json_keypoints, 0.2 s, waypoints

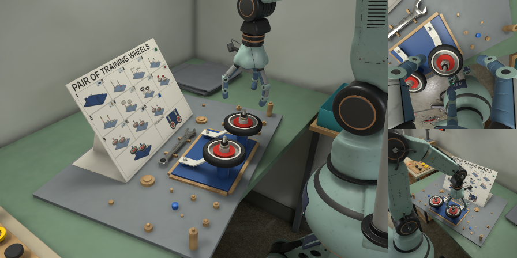R 271 -109 193, 0 0 -100, -87 -48 0, 106, tips 0 -64 147, 52 30 147, -51 29 147. Base. Camera 35 789 644, 35 -77 -53, -91 -42 0
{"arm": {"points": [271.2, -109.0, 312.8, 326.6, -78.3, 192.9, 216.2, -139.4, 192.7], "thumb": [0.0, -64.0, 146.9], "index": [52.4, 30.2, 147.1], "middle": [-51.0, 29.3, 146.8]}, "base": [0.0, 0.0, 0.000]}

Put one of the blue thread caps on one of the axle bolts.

{"arm": {"points": [271.8, -119.8, 309.3, 310.6, -81.4, 189.4, 233.9, -158.5, 189.2], "thumb": [0.0, -56.5, 146.9], "index": [43.4, 25.2, 147.1], "middle": [-41.0, 23.4, 146.9]}, "base": [-0.1, 0.2, 0.000]}
